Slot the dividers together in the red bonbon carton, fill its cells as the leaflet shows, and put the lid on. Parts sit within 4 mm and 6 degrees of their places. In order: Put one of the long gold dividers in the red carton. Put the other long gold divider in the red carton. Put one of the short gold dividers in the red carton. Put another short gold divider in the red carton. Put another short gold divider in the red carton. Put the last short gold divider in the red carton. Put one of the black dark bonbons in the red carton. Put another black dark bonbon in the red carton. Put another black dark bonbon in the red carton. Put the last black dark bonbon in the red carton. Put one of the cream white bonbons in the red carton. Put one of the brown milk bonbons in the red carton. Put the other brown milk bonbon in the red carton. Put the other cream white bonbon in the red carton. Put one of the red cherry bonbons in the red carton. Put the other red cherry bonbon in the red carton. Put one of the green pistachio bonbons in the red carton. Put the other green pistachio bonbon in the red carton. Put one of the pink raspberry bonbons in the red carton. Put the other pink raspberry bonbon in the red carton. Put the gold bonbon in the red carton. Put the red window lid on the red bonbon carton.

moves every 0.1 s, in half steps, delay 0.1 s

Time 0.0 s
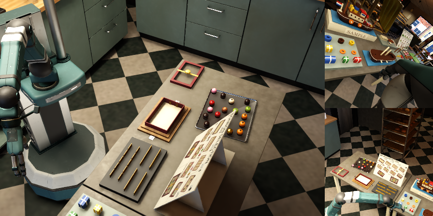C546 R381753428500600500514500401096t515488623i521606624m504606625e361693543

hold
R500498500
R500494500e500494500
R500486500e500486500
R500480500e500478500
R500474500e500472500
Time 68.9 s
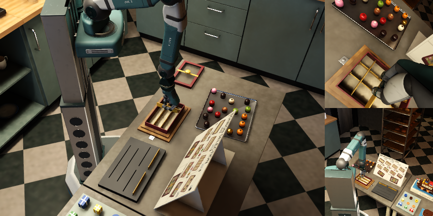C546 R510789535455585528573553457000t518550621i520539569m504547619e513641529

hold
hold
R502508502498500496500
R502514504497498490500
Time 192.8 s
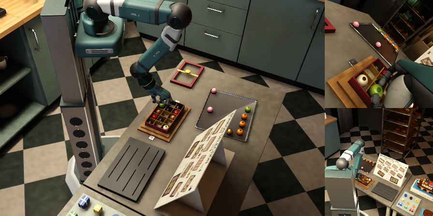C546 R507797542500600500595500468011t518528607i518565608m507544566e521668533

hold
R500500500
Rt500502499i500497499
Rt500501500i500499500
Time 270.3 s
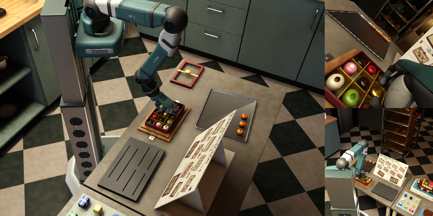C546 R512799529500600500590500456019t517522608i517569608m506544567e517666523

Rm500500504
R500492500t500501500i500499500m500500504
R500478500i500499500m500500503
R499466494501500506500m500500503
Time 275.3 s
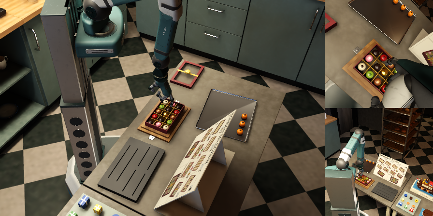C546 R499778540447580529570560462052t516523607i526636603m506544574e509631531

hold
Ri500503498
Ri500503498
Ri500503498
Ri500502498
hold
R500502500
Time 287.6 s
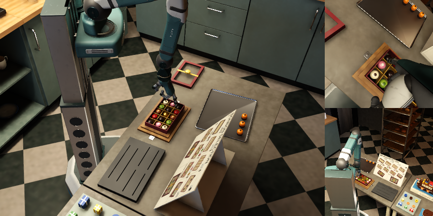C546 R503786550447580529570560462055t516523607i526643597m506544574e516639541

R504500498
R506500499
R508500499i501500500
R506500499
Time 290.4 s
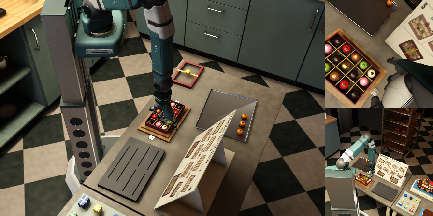C546 R501780507447580529570560462055t516523607i527643597m506544574e496634509

R515508594500502500500
R516510606
R516510608500500500500
R517510598500498500500
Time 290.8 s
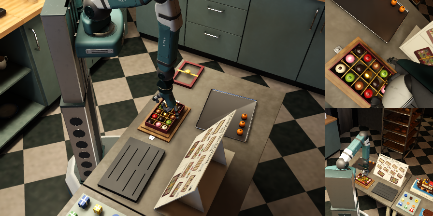C546 R505782528447580529570560461055t516523607i527643597m506544574e505635521

R514510582500498500500
R507514551
R502518522
hold
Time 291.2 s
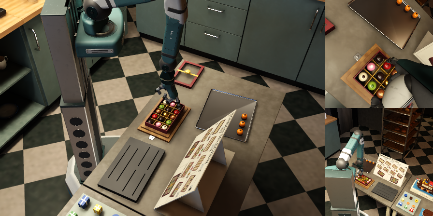C546 R507785543447580529570560462055t516523607i527643597m506544574e513637535

R502504500
hold
hold
R498502500
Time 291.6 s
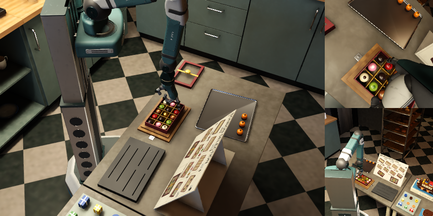C546 R507786543447580529570560462055t516523607i527643597m506544574e514639535

R496504498
hold
R496500498
R494500497
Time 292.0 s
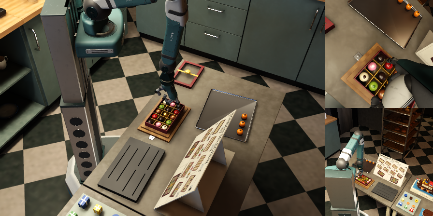C546 R507787543447580529570560462055t516523607i527643597m506544574e514639535

R494500497
hold
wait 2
R498500498
R496500498
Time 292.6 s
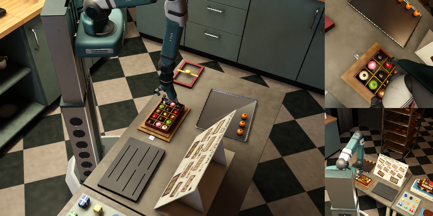C546 R506787543447580529570560462055t516523607i527643597m506544574e514639534

R496500498
hold
hold
hold
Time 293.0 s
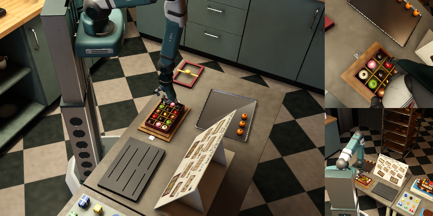C546 R505787542447580529570560462055t516523607i527643597m506544574e514639534

R494490497
R483482492500498500500
R456484480
R427492467500496500500
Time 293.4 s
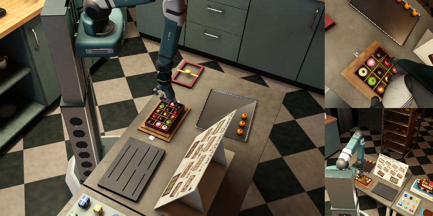C546 R503785541447580529570560462055t516523607i527643597m506544574e513637533

R413498462500498500500
R419500464500502500500
R446508477
R475514492
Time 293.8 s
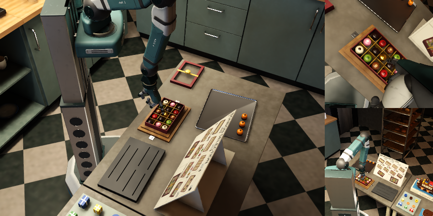C546 R485784533447580528570560462055t516523607i527643597m506544574e506638518

R494512497
hold
hold
hold
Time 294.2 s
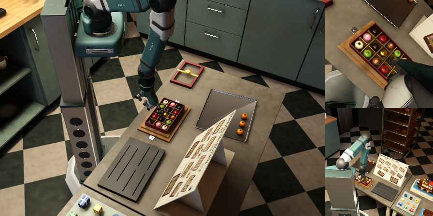C546 R484786533447580528570560462055t516523607i527643597m506544574e504640515

R498502500
R498506500
R500504498
R502502496
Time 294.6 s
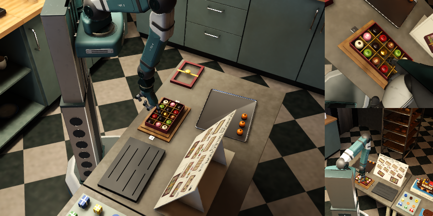C546 R484787532447580528570560462055t516523607i527643597m506544574e505641514

R503500494
Ri499500500
R502500496
hold
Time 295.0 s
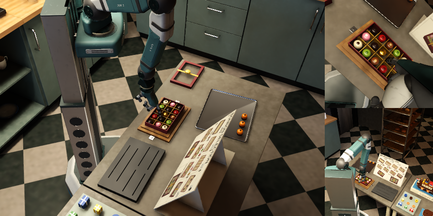C546 R484787532447580528570560462055t516523607i527643597m506544574e504641514

R500500500
hold
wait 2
R496490498
R490482495
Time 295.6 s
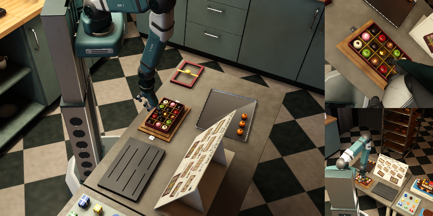C546 R484787531447580528570560462055t516523607i526643597m506544574e504641514

R469484485
R446492475
R437496468
R439500468
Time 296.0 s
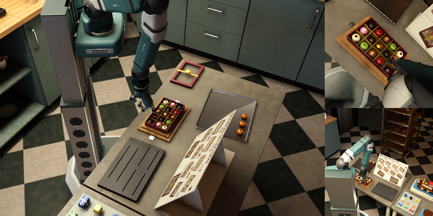C546 R478784528447580528570560462055t516523607i526643597m506544574e498638508

R460508480
R483514492
R496510498
hold
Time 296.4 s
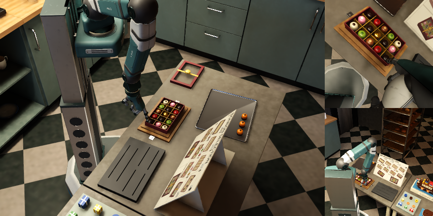C546 R469785524447580528570560462055t516523607i526643597m506544574e489641498

hold
hold
R502502500
R502506500
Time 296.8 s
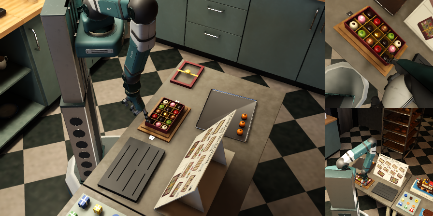C546 R469786524447580528570560462055t516523607i526643597m506544574e489641498

R502504500
R504502500
R504500500
R504500502
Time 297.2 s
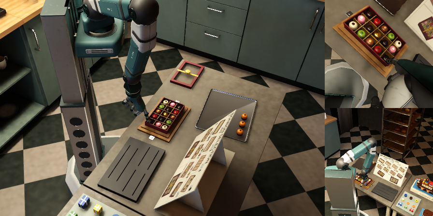C546 R469786523447580528570560462055t516523607i526643597m506544574e489642498

hold
hold
hold
R500494498
R502488498
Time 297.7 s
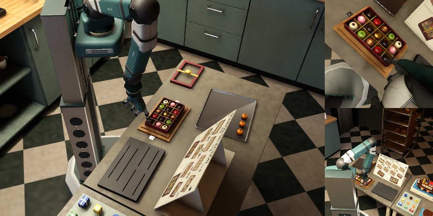C546 R470786524447580528570560462055t516523607i526643597m506544574e490642498

R506482497
R515478493500498500500
R536474481500494500500
R557476465500494500500
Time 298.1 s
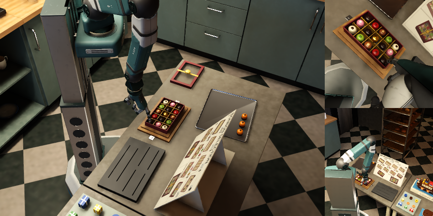C546 R471783523447580528571560463055t516523607i526643597m506544574e490638500

R575486455
R583498448
R585502446500504500500
R581502449500506500500
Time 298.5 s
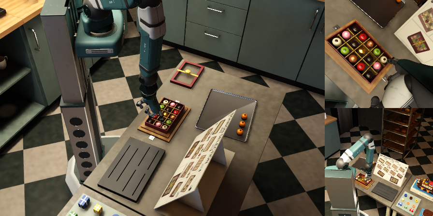C546 R488780512446580527571560464055t516523607i526643597m506544574e492632506

R564502462
R543502474500504500500
R521500486
hold
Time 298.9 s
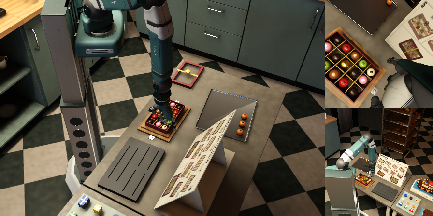C546 R501780505447579529570561462055t516523607i526643597m506544574e495634508

hold
hold
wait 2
Rt499499503i498495505
Rt499491512i494485515
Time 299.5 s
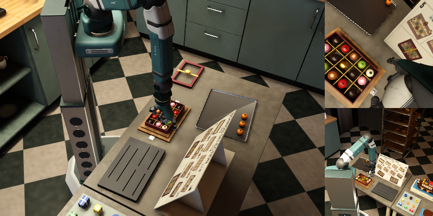C546 R501780505447580529570560462055t516523607i526643597m506544574e495634508

Rt500477517i491476520
Rt500469513i492469521
Rt500477506i494476513
Rt500486500i498485507
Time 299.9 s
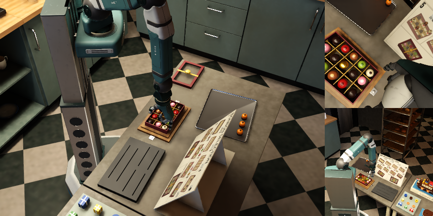C546 R501780505447580529570560462064t516503624i518621617m506544574e495634508

Rt500494498
Rt500496499
R502500502t500507501i500495501
R508502519496496498500t500514501i500488501
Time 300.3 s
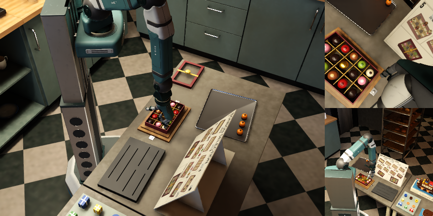C546 R501780505447580529570560462071t515488623i516605624m506544574e495634508

R516502542495494493500i500487501
R526502571491490489500t500510500i500491499
R534504592491488485500i500491499
R539506602492486483500t499503498i499489500
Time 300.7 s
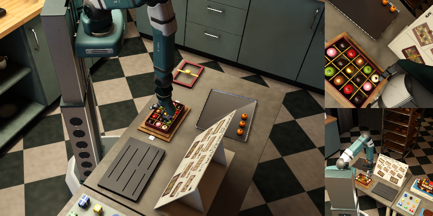C546 R504781513450583524574556463049t516503626i516591626m506544574e500633514

R540506606494484481500t499510499i499487500
R542504608496482482500t500512500i500489500
R542504608498482480500t500512500i500495500
R542506610500484478500t500501500i500498500
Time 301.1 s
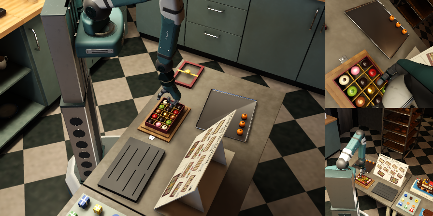C546 R513782535458590513585544470033t515512624i515577625m506544574e511634532

R540508610502484478500t501509499i501489498m500500498
R540508610504486478500t500502500i500498500m500500501
R542506610506486478500t500504500m500500501
R540506610508488481500t500506500i500496500m500499500
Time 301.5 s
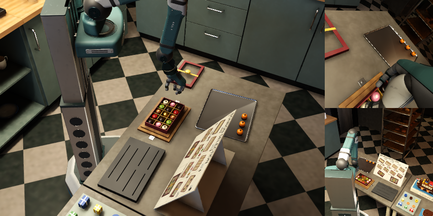C546 R522783557472595510594530481021t515520624i516569624m506544573e517637552

R540506608510488481500t500501500i500502500m500500501
R540508608512490481500m500501500
R540508608514492481500m500501501
R540506606516494481500
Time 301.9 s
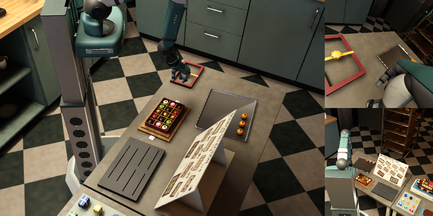C546 R531785579484598514598517492021t515522624i516572625m506543574e519641571

R540508606518494482500
R540508604520496484500
R537508598519498486500
R531506579515498489500
